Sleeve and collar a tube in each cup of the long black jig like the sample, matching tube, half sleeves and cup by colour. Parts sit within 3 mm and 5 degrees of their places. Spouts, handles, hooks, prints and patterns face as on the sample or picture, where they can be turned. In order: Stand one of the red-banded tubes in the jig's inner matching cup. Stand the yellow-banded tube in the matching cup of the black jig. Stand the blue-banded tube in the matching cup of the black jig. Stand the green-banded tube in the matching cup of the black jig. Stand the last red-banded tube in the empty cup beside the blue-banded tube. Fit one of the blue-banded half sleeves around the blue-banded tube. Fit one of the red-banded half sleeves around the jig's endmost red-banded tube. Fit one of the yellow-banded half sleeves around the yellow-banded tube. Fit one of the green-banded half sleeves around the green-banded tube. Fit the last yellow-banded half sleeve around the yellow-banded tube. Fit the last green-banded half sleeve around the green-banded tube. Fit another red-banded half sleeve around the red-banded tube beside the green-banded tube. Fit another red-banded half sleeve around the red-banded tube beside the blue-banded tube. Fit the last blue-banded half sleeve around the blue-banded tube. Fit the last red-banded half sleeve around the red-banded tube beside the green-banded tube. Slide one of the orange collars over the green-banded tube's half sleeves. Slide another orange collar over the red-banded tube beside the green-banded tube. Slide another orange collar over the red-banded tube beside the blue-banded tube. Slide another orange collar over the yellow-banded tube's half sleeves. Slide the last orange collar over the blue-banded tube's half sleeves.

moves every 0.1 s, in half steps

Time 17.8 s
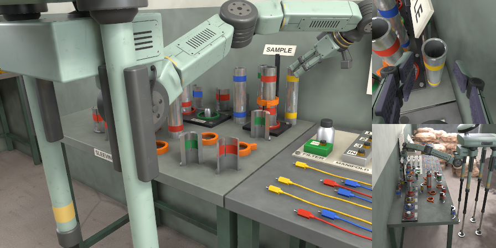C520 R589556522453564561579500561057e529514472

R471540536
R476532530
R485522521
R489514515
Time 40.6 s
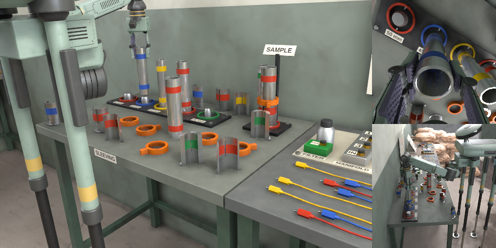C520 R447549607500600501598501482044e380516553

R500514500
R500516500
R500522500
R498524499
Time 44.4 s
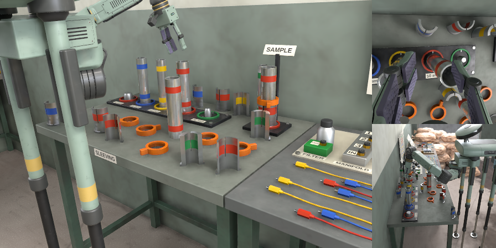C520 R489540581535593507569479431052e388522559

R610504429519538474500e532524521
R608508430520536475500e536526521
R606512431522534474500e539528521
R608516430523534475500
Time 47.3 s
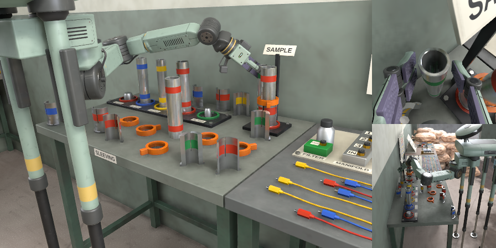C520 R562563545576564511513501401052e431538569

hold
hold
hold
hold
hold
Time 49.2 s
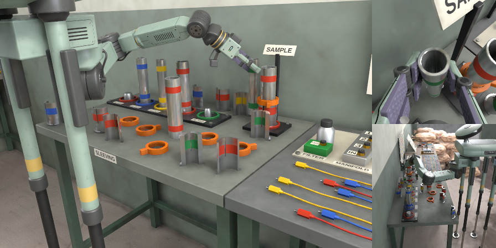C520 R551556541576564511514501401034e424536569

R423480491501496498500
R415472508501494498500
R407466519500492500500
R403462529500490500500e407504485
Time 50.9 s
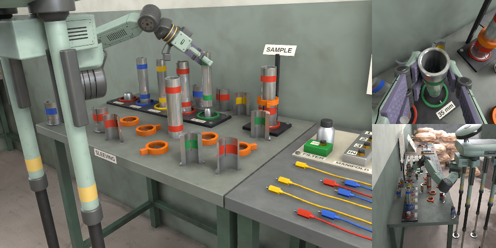C520 R512550552574563521527501404034e384540561

R496516499
R498518499
R498522499
R498526499
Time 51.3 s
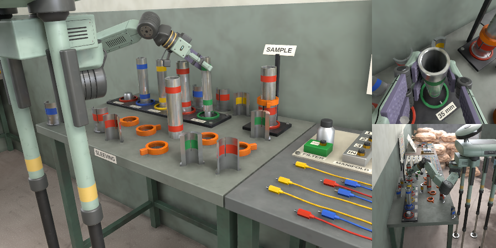C520 R512555552575562521527501404034e382544560

R498526499
R500522500
R498516499
R498510499
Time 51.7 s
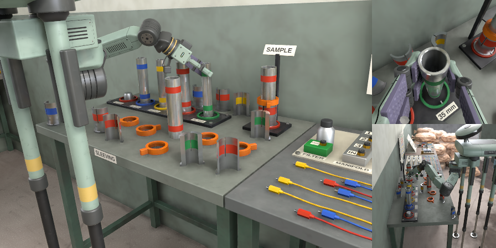C520 R512560552576562521527501404034e381547560

hold
hold
hold
R500498500500500500500
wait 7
R500500500500500500514
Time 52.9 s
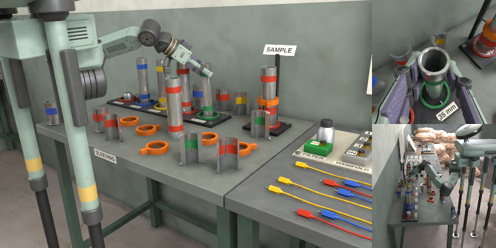C520 R512560552576562521527501404034e381548560

hold
hold
hold
hold
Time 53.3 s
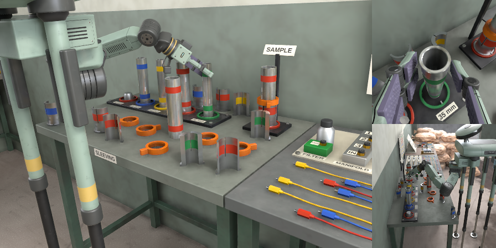C520 R512560552576562521527501404048e381547560

hold
R496498499
R484488496
R468476489499500502500
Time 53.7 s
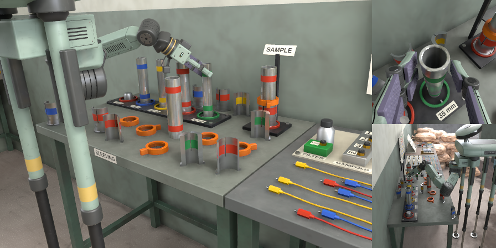C520 R510559551576562521527501404048e380547559

R450460484496498502500
R441450479489494505500
R450452474473482513500
R463458469456470520519
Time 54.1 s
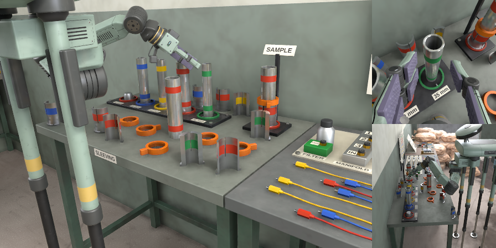C520 R499550547572567520533493406048e373540555

R473468456446456523500
R473476446444446526500
R473482441447440529500
R475484442452436529500
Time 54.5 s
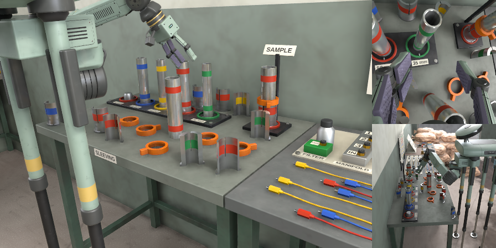C520 R493544537552585513567470432067e379520554

R477486439456432530500e562430503
R476488438461430531500e577458516
R477492439465428534500e583464518
R479498440471428533500e577464509
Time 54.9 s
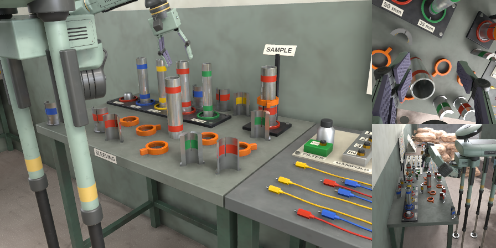C520 R488542524526596507595476482067e393508555

R479506440478428534500e573468508
R480514446483434530500e569484510
R485520462491452523500e552500513
R492524477494470515500e531504508
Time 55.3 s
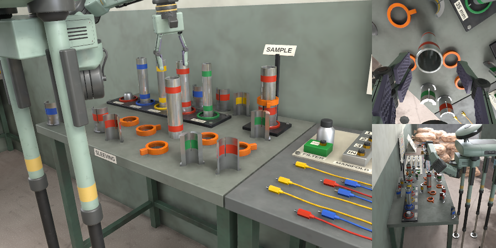C520 R484544513503600501596496528067e406504557

R497514490
R500504497499496502500
hold
hold
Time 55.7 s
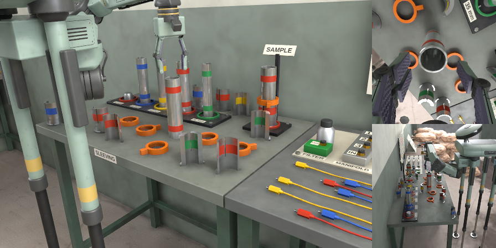C520 R484546512500600500594500534067e408504557

R500516500
R500532500
R500548500
R500554500
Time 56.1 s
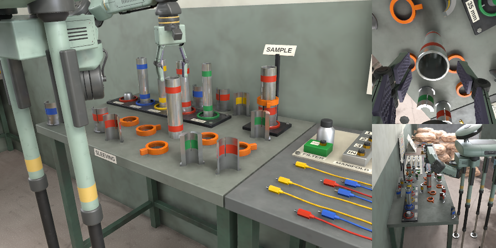C520 R484554512500600500594500534067e407506558

R500550500
R500540500
R500528500
R500518500
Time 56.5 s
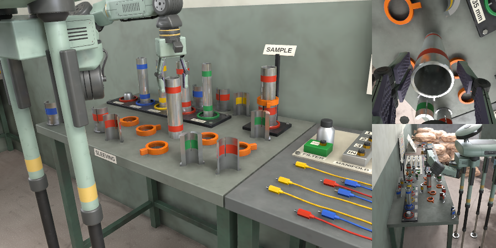C520 R484561512500600500594500534067e408509560

hold
R500502500
hold
R500500500500500500467
hold
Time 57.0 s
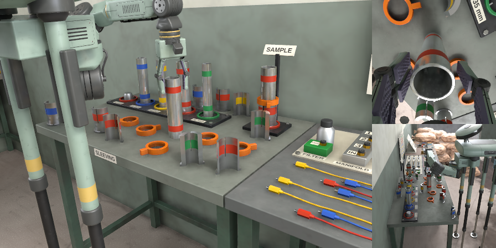C520 R484562512500600500594500534065e407510560

hold
hold
hold
hold
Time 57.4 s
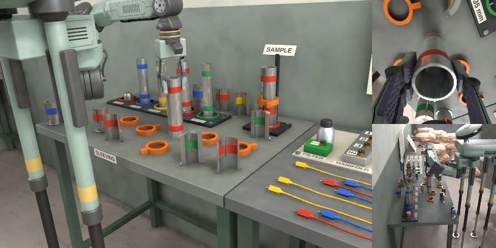C520 R484562512500600500594500534049e408510560

hold
hold
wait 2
R499488502
R495476506
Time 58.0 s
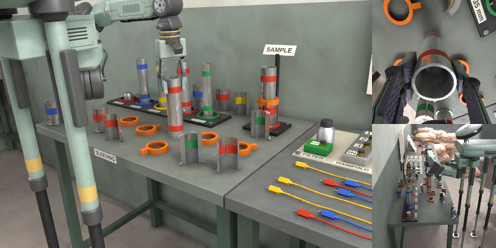C520 R483562512500600500594500534049e407510560

R487462515
R474454526
R460450542
R448454561
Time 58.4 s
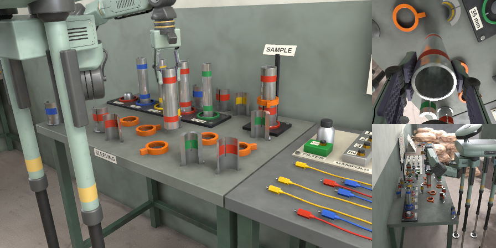C520 R479554518500600500594500534049e400511559

R436464575e417530485
R432470584e401514466
R430476590e399496449
R432478594e408490443
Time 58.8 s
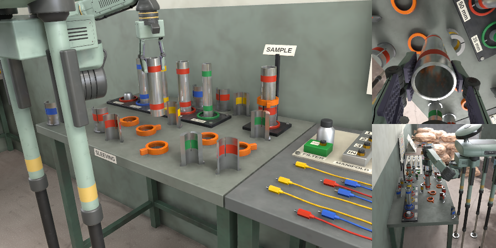C520 R465548535501600500594499534049e381515553

R437482595e423484442
R439482599e439492451
R441484598e454488457
R442486601e468494469
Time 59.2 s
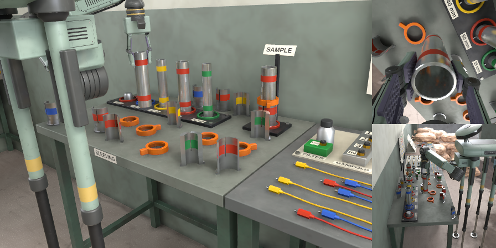C520 R452546555501600500594499534049e367514543

R443486602e478500482
R447488600e488488482
R448488606e495484486
R451488605e504496501
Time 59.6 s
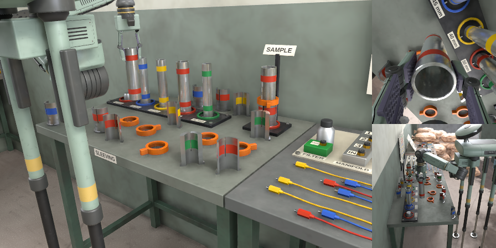C520 R440544577500600500594500534049e364513539

R455490603e514504515
R456492609e521508522
R460492610e529506528
R465494610e535506533
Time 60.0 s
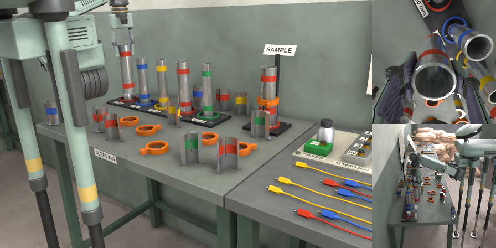C520 R431544600501600499594500534049e368515544

R472496603e541502535
R478500595e545500533
R485504583e543502529
R492508566e537504524
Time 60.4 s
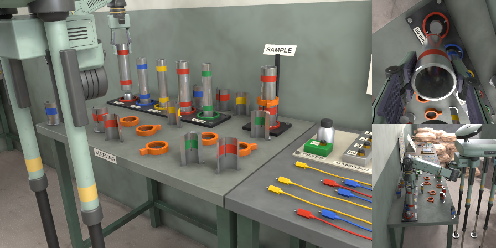C520 R425545620501600499594500534049e376516551

R497510542e524506518
R501512523e513506509
R503506510e505504504
Re504498501
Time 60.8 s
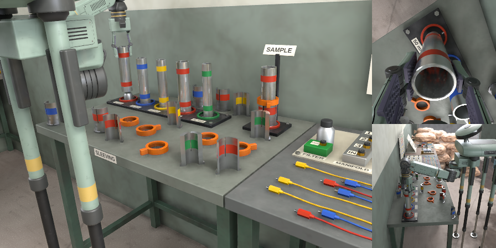C520 R425549626500600500594500534049e379518553

hold
hold
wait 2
R501492498
R502492497
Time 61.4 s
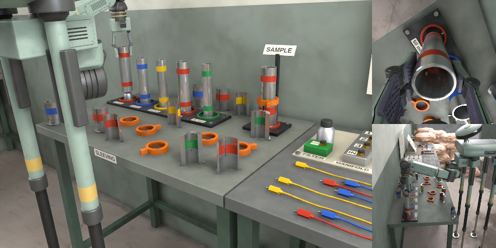C520 R425549626500600500594500534049e380518553

hold
hold
hold
R496498499
R496506499498500499500
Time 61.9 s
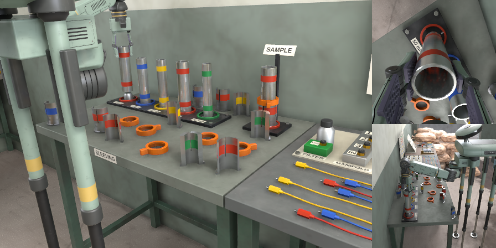C520 R425549626500600501594499534049e379518553

R496512499
R500516500
R501518498
R501522498
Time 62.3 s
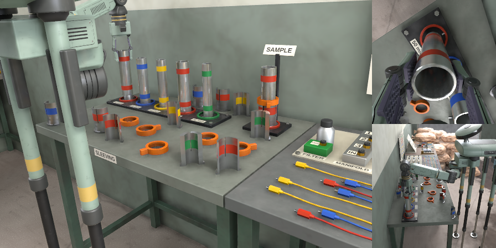C520 R425553626501600500594499534049e378520553

R500522497
R498520499
R500512497e494502495
R500506500e498496496
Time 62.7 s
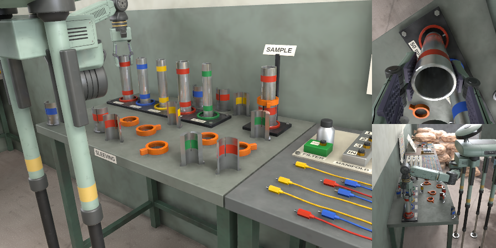C520 R425559626501600500594499534049e376523553

Re498492496
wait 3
R500494500
hold
hold
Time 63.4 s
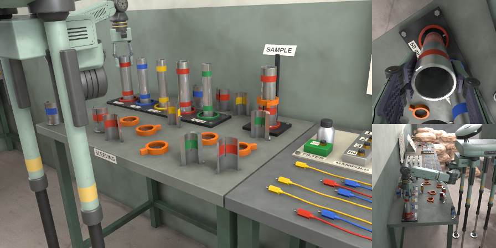C520 R425559626501600500594499534049e377522553

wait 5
R500498500500500500514
hold
hold
hold
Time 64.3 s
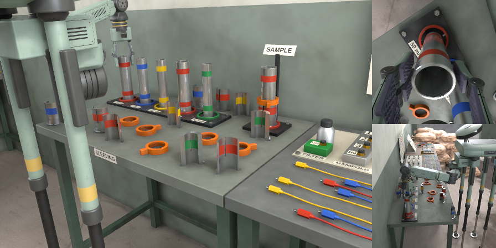C520 R425559626501600500594499534061e377522553

hold
hold
R498498499
R498482499
R501462498501500498500
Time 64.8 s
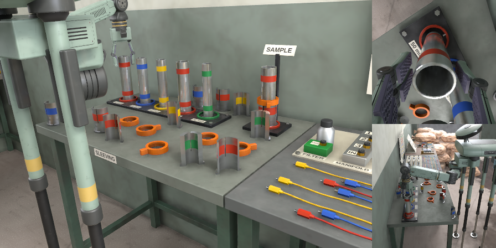C520 R424558626501600499594499534063e377521553

R504440498
R508430496502500501500
R533438489504496505500
R561458480507492507500
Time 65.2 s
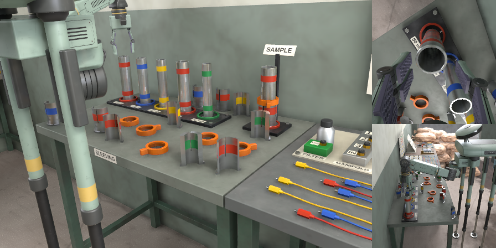C520 R427545625500600501594499535063e381515553

R594476469510488510500
R616488463513484512464
R622502457515482513500
R623512453516482512500
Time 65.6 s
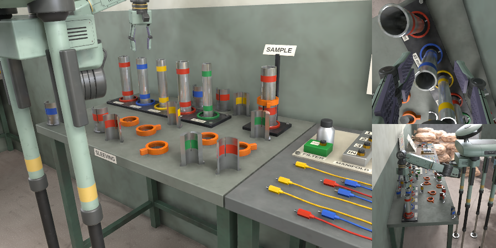C520 R450542617491599510589504545056e390509555

R620526451516484512500
R615536450518484513500
R611550449518482513500
R606558448516482512500
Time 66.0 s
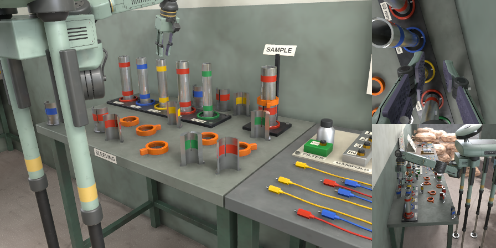C520 R474549606479596521582505556027e405506558

R602564451517484510500
R601570452517484510500
R593574456516484509500
R581572462515486506500
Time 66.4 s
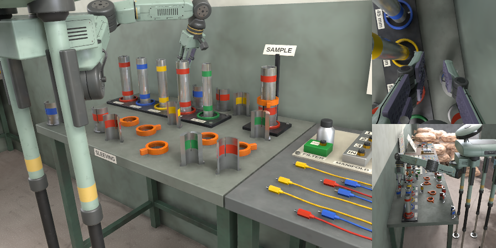C520 R495563596469591529575504566027e425509561

R555558475510492503500
R529540487506496502500
R511522495
hold
